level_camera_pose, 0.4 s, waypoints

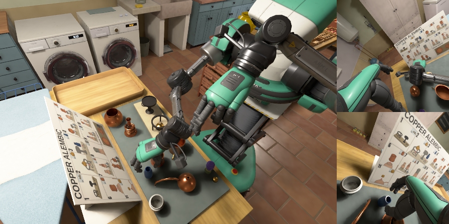R -45 611 288, -1 100 0, -98 -1 -21, 41, tips 15 19 125, 24 75 125, 7 75 125, -10 40 66, -21 39 59. L 125 330 293, 0 100 0, 75 0 66, 96, tips 15 12 123, 24 -105 124, 6 -106 125, -10 -40 66, -21 -39 59. Camera 694, 4 73 68, 100 -5 0
R489653322499600500402499479041t500500500i500500500m500500500r500500500l500500500 L531583323500600500575500566096t500500500i500500500m500500500r500500500l500500500

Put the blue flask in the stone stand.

R489661322499600500402499479040t500501500i500499500r500499499l500500499 Lr500501500
